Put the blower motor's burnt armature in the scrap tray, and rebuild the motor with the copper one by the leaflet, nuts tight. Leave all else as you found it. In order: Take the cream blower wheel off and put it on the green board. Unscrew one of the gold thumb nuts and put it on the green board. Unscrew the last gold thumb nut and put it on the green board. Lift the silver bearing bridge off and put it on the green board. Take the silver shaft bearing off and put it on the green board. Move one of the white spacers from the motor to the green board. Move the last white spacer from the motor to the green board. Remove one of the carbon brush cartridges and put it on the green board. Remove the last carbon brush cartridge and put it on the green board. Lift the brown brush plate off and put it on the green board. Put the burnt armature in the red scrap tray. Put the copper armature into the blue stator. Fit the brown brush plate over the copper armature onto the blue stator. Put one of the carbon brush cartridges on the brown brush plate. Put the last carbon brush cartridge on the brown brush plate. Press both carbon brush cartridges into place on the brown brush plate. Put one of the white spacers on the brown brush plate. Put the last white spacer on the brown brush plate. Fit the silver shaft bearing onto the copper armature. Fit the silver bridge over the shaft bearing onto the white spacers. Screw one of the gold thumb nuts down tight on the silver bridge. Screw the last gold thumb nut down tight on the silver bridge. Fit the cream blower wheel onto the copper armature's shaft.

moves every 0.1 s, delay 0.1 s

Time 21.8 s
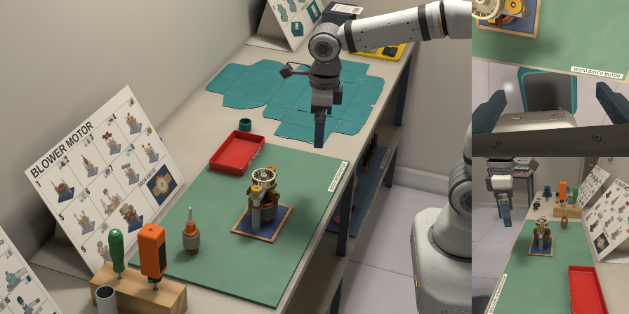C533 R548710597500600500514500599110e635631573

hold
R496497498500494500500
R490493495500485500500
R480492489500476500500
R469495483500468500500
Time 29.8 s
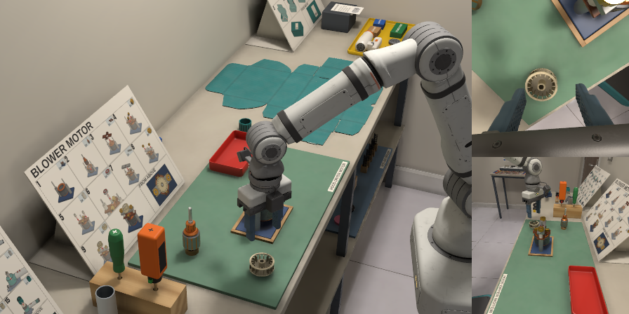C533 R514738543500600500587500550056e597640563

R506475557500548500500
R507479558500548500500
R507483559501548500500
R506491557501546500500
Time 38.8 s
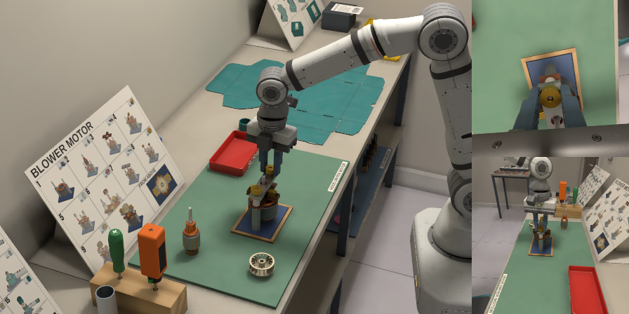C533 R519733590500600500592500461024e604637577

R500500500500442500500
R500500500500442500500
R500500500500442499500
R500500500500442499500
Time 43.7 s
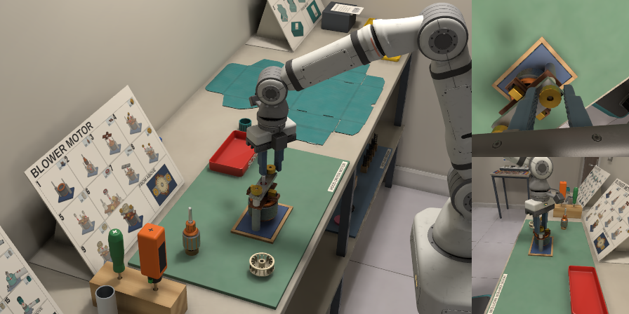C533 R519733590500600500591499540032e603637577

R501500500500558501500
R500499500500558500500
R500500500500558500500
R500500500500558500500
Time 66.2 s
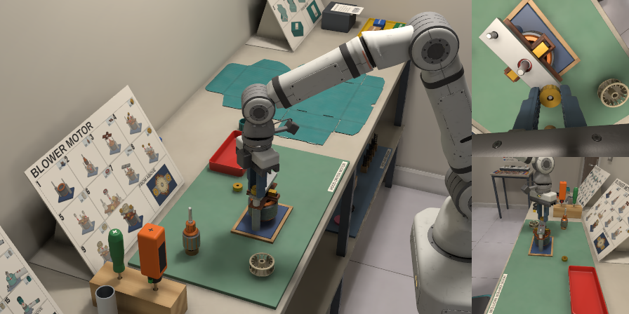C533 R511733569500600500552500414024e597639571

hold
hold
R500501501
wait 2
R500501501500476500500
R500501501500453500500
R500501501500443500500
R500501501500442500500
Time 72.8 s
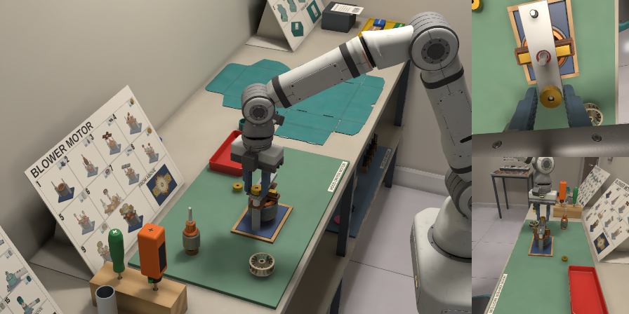C533 R510734569500600500582500443032e597639571

R500500500500534500500
R500500500500512500500
R500499500500502500500
hold
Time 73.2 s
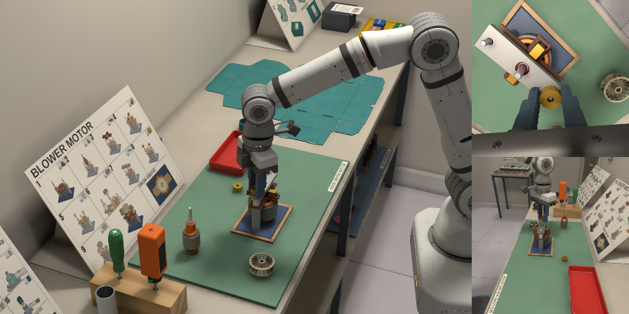C533 R511734569500600500543500410024e597640571

hold
R500499500500496500500
R500499500500476500500
R500499500500454500500
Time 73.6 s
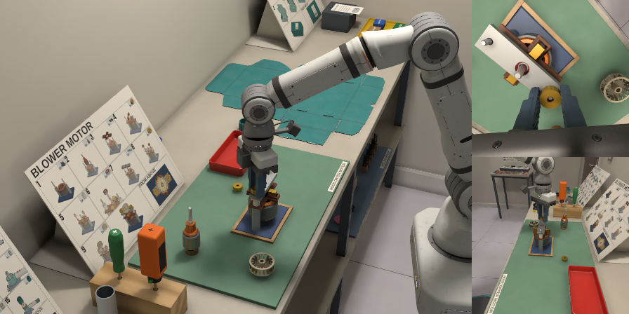C533 R511734569500600500545500410024e597639571

R500499500500444500500
R500499500500442500500
R500499500500442500500
R500499500500442500500
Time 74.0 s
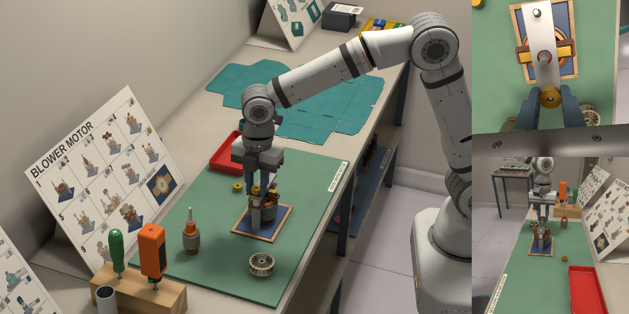C533 R511734569500600500594500466024e597639571

R500499500500442500500
R500499500500442500500
R500499500500442500500
R500499500500442500500
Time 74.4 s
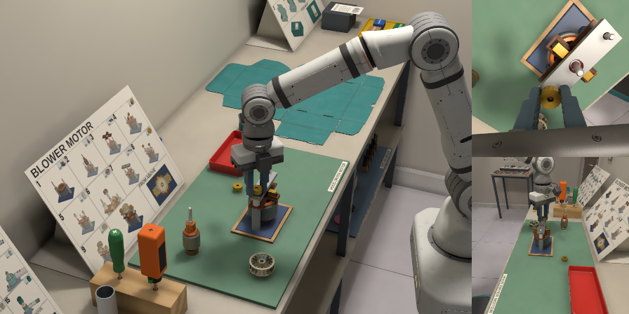C533 R511734569500600500587500550024e597639571

R500499500500442500500
R500499500500441500500
R500499500500441500500
R500499500500442500500
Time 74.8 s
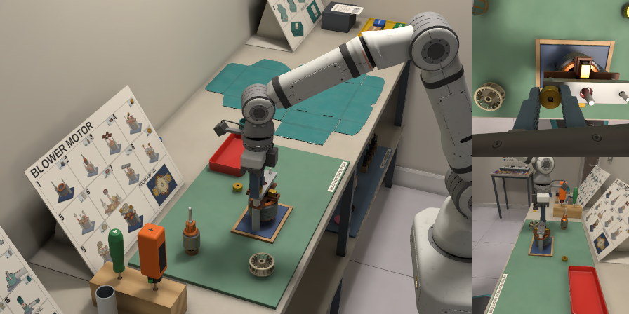C533 R510734569500600500517500599024e597639571

R500499500500442500500
R500499500500442500500
R500499500500442500500
R500499501500442500500
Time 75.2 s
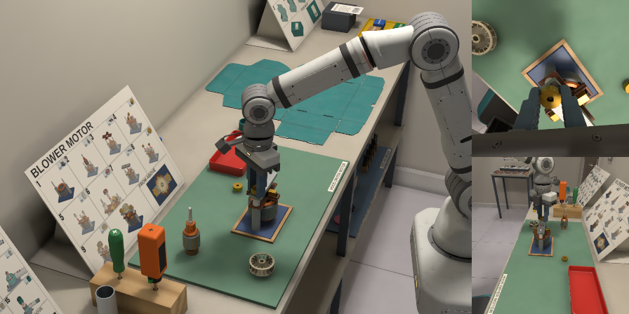C533 R511734569500600500436500577024e597639571

R500499501500442500500
R500499501500442500500
R500499501501442500500
R500499501501442500500
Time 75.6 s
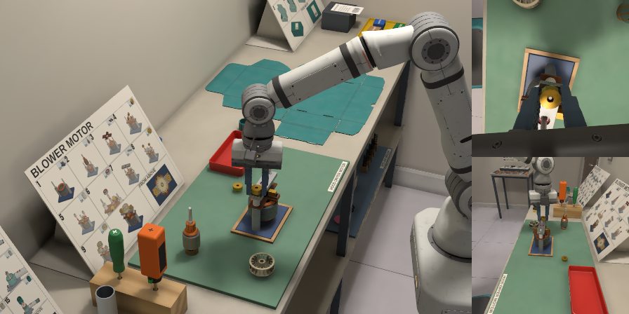C533 R511733569500600500401500490024e597639571

R500499501500442500500
R500499501500442500500
R500499501500442500500
R500499501500446500500
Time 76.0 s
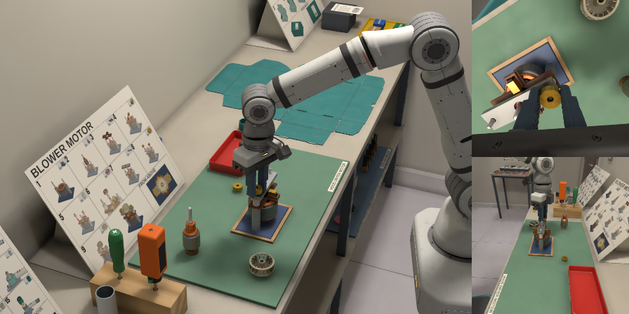C533 R511733569500600500435500424024e597639571

R500499500500466500500
R500499500500487500500
hold
hold
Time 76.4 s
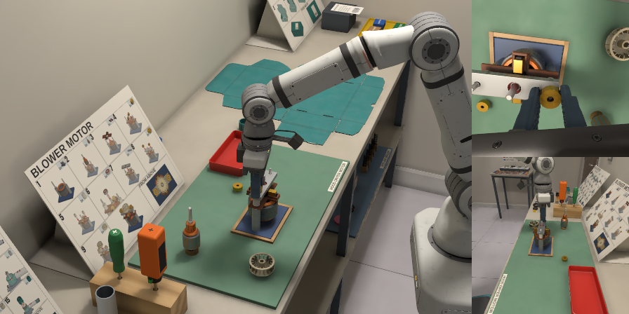C533 R511733569500600500482500402024e597639571

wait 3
R500498500
hold
hold
R500498500500500500510
R500498500500500500508
hold
hold
R500500500
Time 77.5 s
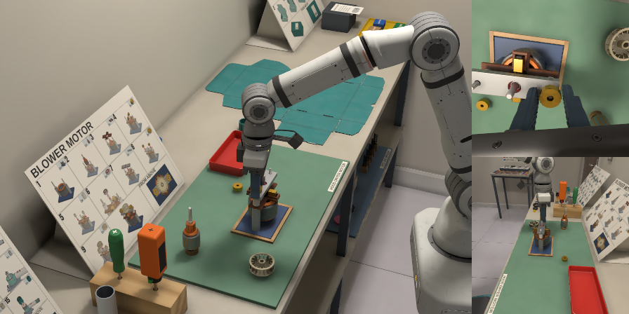C533 R511733569500600500482500402032e597639571

hold
R500500500500513500500
R501500500500537500500
R501500500500553500500
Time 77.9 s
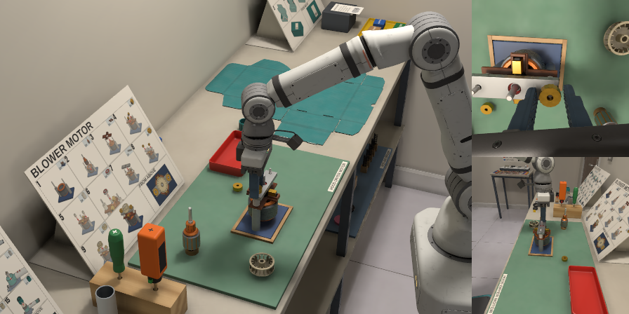C533 R511733569500600500458500409032e597639571

R500500500500557500500
R500500500500558500500
R500500500500558500500
R500500500500558500500
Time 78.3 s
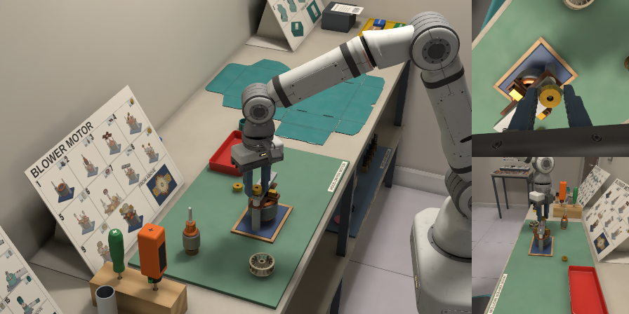C533 R511733569500600500404500473032e597639571

R500500500500558500500
R500500500500558500500
R500500500500558500500
R500499500500558500500
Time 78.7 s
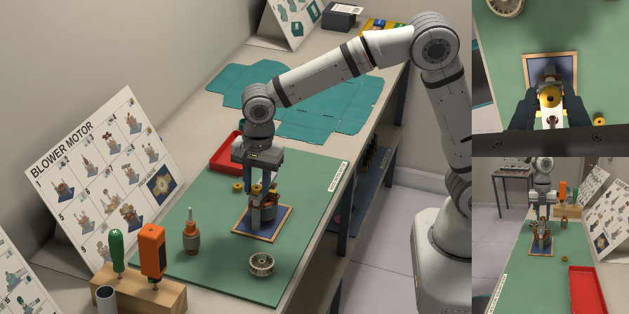C533 R511733569500600500417500556032e597639571

R500499500500558500500
R500500500500558500500
R500500500500558500500
R500500500500558500500
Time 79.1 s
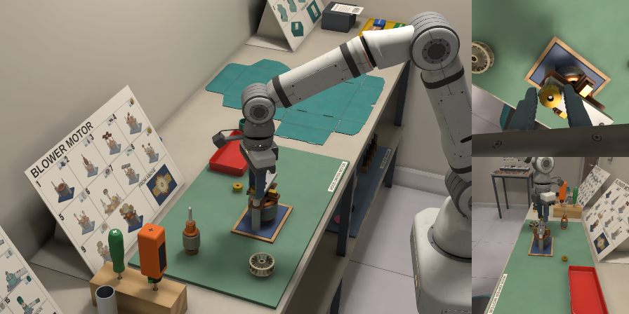C533 R510733569500600500489500599032e597639571

R501500500500558500500
R501500500500558500500
R500500500500558500500
R500499500500558501500
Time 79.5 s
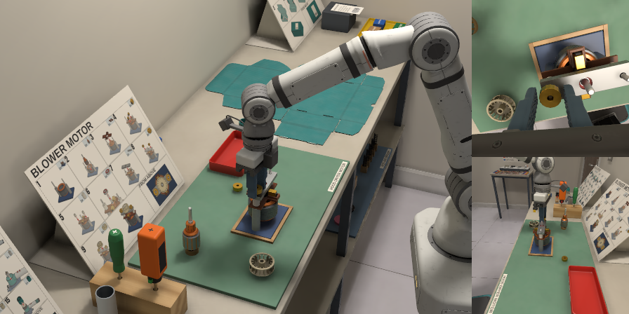C533 R511733569500600500569499572032e597639571

R500500500500558501500
R500500500500558500500
R500500500499558500500
R500500500500558500500
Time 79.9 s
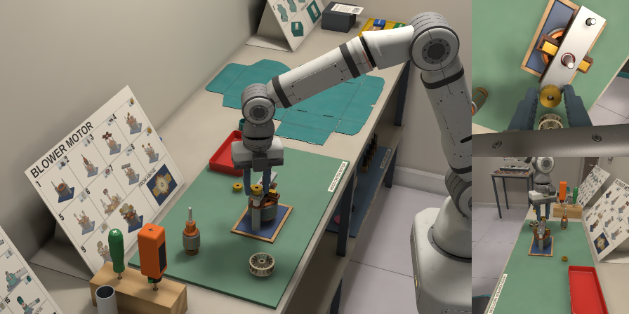C533 R510733569500600500600500505032e597639571

R501499500500558500500
R500500500500558501500
R500500500500558501500
R500499500500545500468
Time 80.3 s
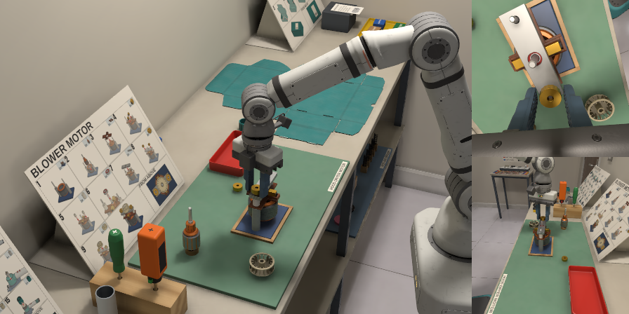C533 R511733569500600500568500427032e597639571

R500499500500522500500
R500500500
hold
hold
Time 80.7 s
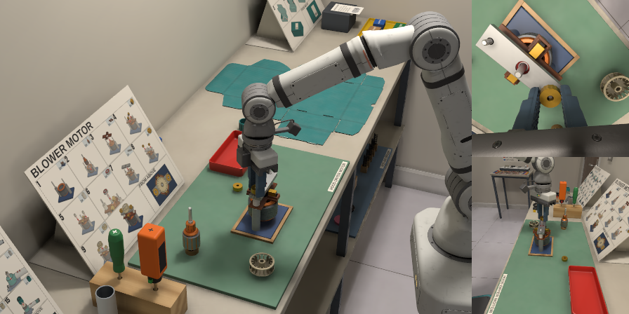C533 R511733569500600500543500410024e597639571

hold
R500500500500487500500
R500500500500464500500
R500500500500448500500
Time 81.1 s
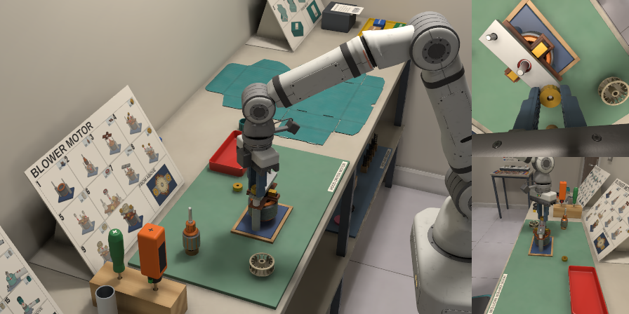C533 R511733569500600500564500423024e597639571

R500500500500443500500
R500500500500442500500
R500500500500442500500
R500500500500442500500
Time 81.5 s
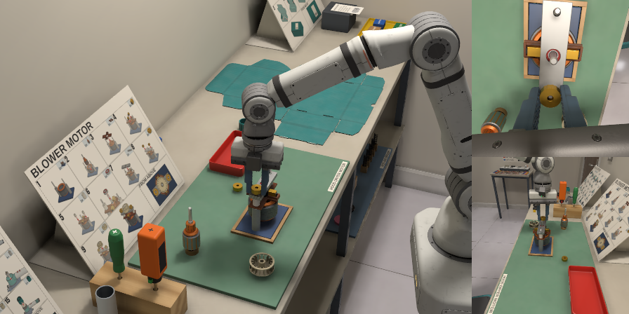C533 R511733569500600500600500498024e597639571

R500500500500442500500
R500500500501442500500
R500500500501442500500
R500500500500441500500
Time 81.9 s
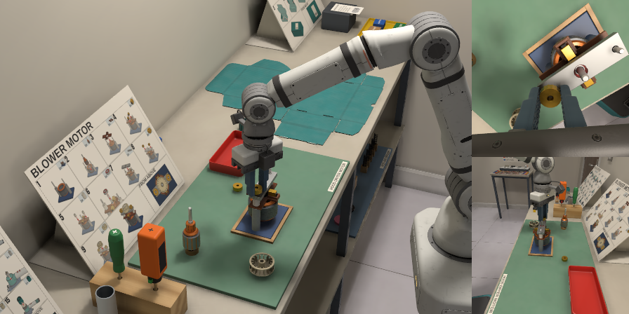C533 R511733569500600500574500567024e597639571

R500500500500441500500
R500500500500442500500
R500500500500442500500
R500500500501442500500
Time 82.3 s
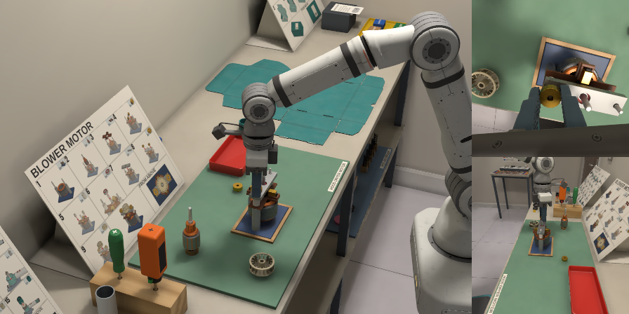C533 R511733569500600500496500600024e597639571

R500500500501442500500
R500500500501442500500
R500500500501442500500
R500500500500442500500
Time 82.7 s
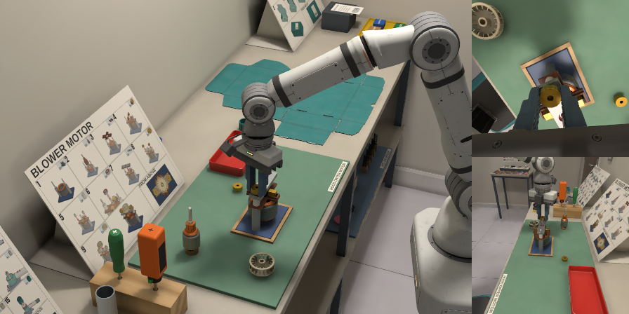C533 R511733569500600500421500561024e597639571

R500500500500442500500
R500500500501442500500
R500500500500442500500
R500500500500442500500
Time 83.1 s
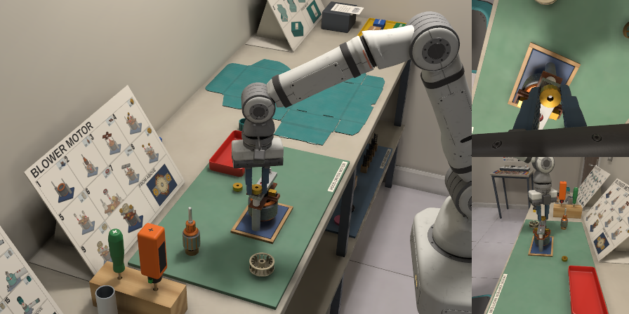C533 R511733569500600500402500479024e597639571

R500500500500442500500
R500500500500442500500
R500500500500442500500
R500500500500455500500
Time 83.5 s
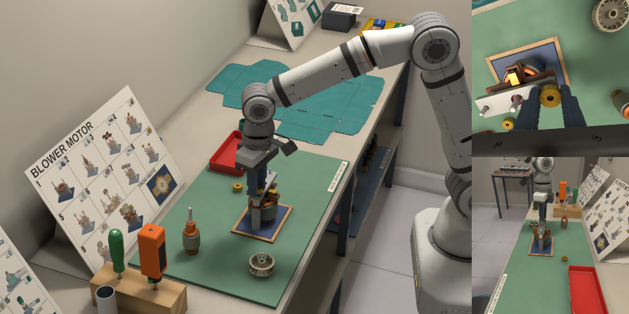C533 R511733569500600500453500412024e597639571

R500500500500478500500
R500500500500494500500
hold
hold
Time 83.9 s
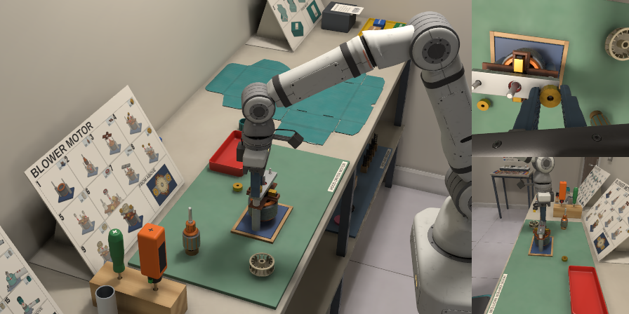C533 R511733569500600500482500402024e597639571

hold
hold
R500501500
hold
hold
R500501500500500500510
R500501500500500500508
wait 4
R500500500500513500500
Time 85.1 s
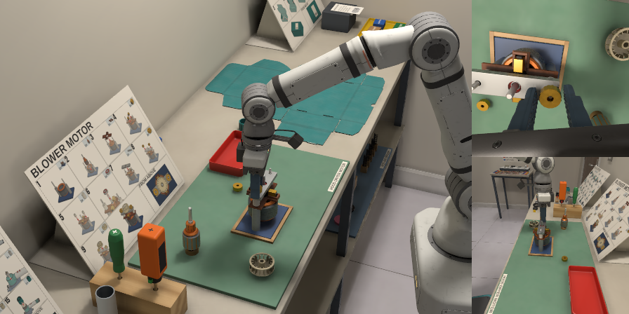C533 R511733569500600500482500402032e597639571

R500500500500536500500
R500500500500553500500
R500499500500558500500
R500499500500559500500
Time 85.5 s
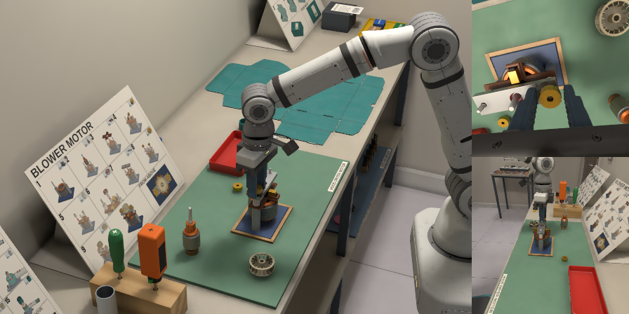C533 R511733569500600500431500427032e597639571

R500500500500559500500
R500500500500559500500
R500500500500559500500
R500500500500558500500
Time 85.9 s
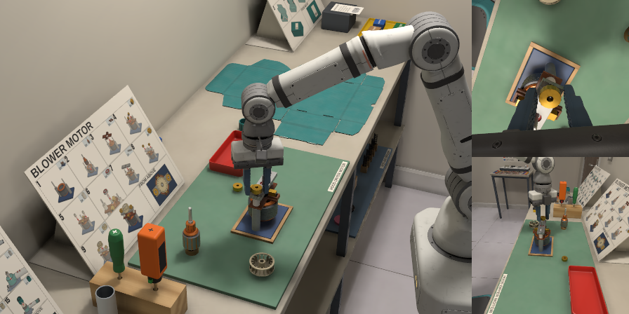C533 R510733569500600500400500507032e597639571

R500500500500558500500
R500500500500559500500
R501500500500559500500
R501500500500559500500
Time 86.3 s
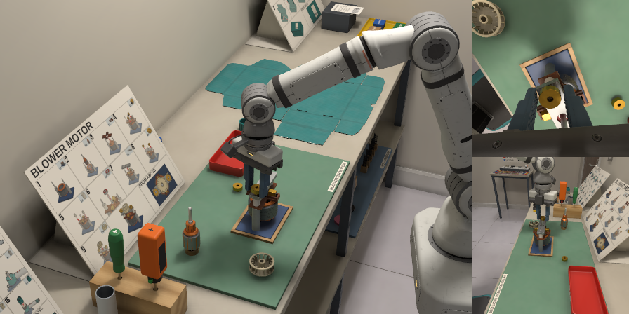C533 R510733569500600500442500581032e597639571

R500499500500559500500
R499499500500558500500
R500500500500558500500
R500500500500559500500
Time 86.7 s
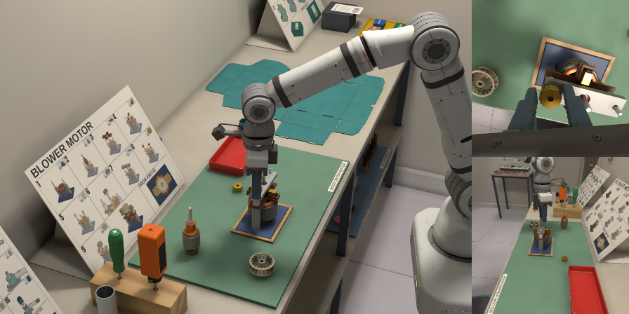C533 R510733569500600500525500597032e597639571

R500500500500559500500
R500500500500559500500
R501500500500559500500
R501500500500545501468
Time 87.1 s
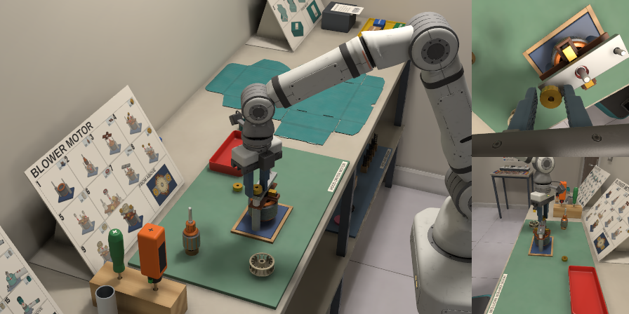C533 R510733569500600500586499552032e597640571

R500500500500522501500
hold
hold
hold
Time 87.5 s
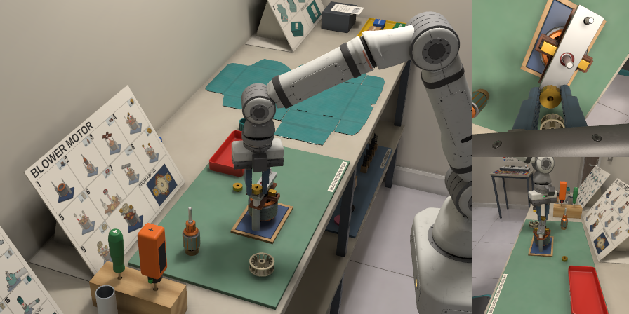C533 R511733569500600500599500513024e597639571

hold
R500499500500487500500
R500499500500463500500
R500499500500447500500
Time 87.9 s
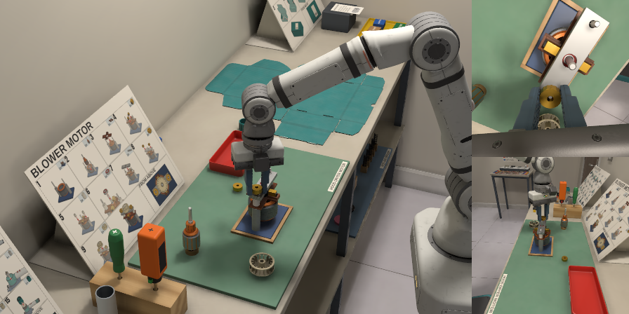C533 R511733569500600500596500527024e597639571

R500499500500442499500
R500499500500442499500
R500499500500441500500
R500499500500441500500
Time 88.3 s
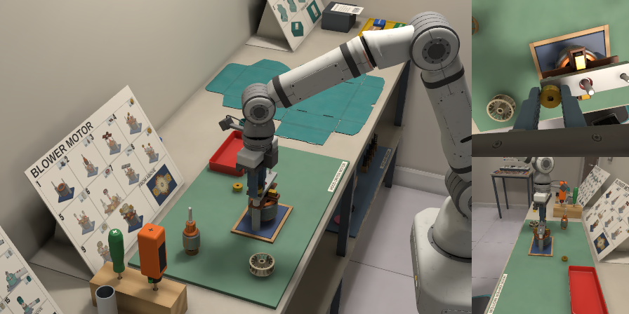C533 R511733569500600500542500591024e597639571

R500499500500441500500
R500499500500441500500
R500499500501441500500
R500499500501442500500
